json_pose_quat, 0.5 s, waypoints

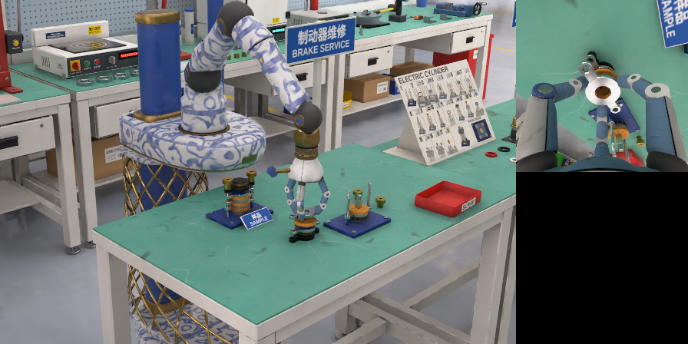R 560 -72 77, 0 0 -100, -50 87 0, 49, tips 0 -31 146, 29 16 146, -29 17 146. Base. Camera 1773 -1375 848, -68 64 -35, 68 73 1
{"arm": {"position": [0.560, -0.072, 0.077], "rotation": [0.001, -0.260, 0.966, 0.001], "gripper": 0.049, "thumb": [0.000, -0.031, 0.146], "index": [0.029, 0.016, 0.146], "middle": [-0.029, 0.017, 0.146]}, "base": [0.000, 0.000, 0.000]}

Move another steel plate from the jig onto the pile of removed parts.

{"arm": {"position": [0.559, -0.072, 0.061], "gripper": 0.034, "thumb": [0.000, -0.018, 0.140], "index": [0.007, 0.007, 0.138], "middle": [-0.007, 0.006, 0.138]}}
